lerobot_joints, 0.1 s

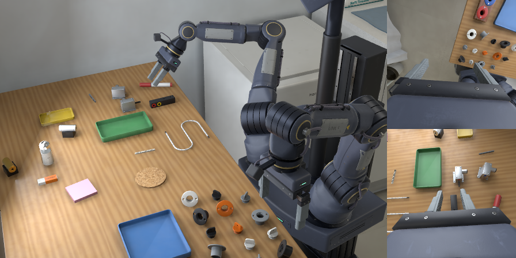R joints -32 -45 -56 99 -39 58 -25, 271 -583 119, 65 -11 -75, -16 -99 0, 42. L joints -3 17 -2 49 -21 113 -8, 440 349 276, 0 0 -100, 0 -100 0, 110. Torso joints 319. Base. Camera 1025 972 1065, -42 -71 -57, -85 53 -4
{"right_j1.pos": -31.9, "right_j2.pos": -45.0, "right_j3.pos": -56.1, "right_j4.pos": 99.0, "right_j5.pos": -39.4, "right_j6.pos": 58.3, "right_j7.pos": -24.8, "right_grip.pos": 38, "left_j1.pos": -2.6, "left_j2.pos": 16.6, "left_j3.pos": -2.4, "left_j4.pos": 48.8, "left_j5.pos": -21.1, "left_j6.pos": 113.4, "left_j7.pos": -8.3, "left_grip.pos": 100, "t1.pos": 319.4, "forward.pos": 0.0, "left.pos": 0.0, "turn_left.pos": 0.0}

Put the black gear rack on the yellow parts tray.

{"right_j1.pos": -36.9, "right_j2.pos": -47.1, "right_j3.pos": -63.5, "right_j4.pos": 97.9, "right_j5.pos": -41.5, "right_j6.pos": 52.2, "right_j7.pos": -27.0, "right_grip.pos": 38, "left_j1.pos": -2.7, "left_j2.pos": 16.6, "left_j3.pos": -2.4, "left_j4.pos": 48.8, "left_j5.pos": -21.2, "left_j6.pos": 113.3, "left_j7.pos": -8.3, "left_grip.pos": 100, "t1.pos": 319.5, "forward.pos": 0.0, "left.pos": 0.0, "turn_left.pos": 0.0}
